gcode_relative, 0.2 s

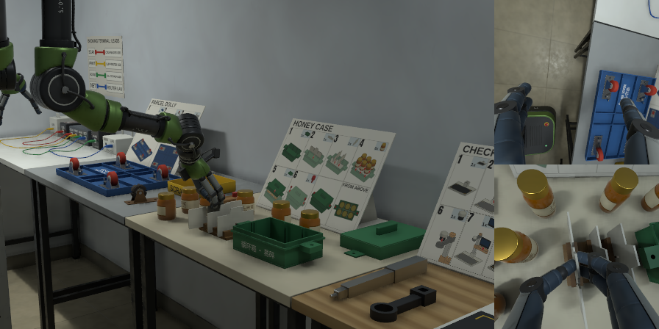R 473 -230 75, 44 -17 -88, -12 -98 13, 0, tips 0 -7 144, 12 6 146, -12 7 146. L 302 691 248, 17 17 -97, 99 -2 17, 126, tips 0 75 145, 12 -74 147, -12 -74 147. Base. Camera -557 -1558 507, 64 74 -19, 76 -65 0

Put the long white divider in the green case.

T1 G91 G1 X-3.7 Y-3.5 Z27.3 A0.0 B0.0 C-3.5 S0.5
